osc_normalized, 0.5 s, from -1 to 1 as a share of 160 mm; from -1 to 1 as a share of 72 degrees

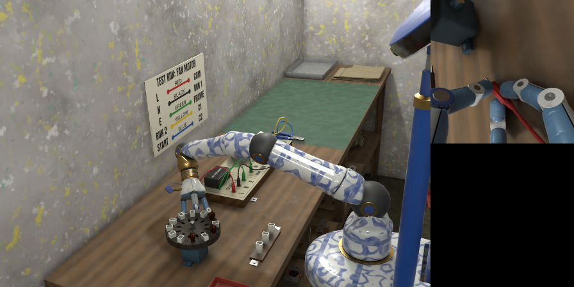R 573 117 15, -44 57 -69, 41 -56 -72, 12, tips 0 -21 147, 11 0 144, -11 0 143. Base. Camera -85 1209 866, 42 -81 -41, -90 -44 -6

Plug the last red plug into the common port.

[-0.012, -0.019, 0.232, -0.017, -0.034, 0.017, 1.00, 0.000, 0.000, 0.000, 0.000, 0.000, 0.000, 0.000, 0.000, 0.000, 0.000, 0.000, 0.000]
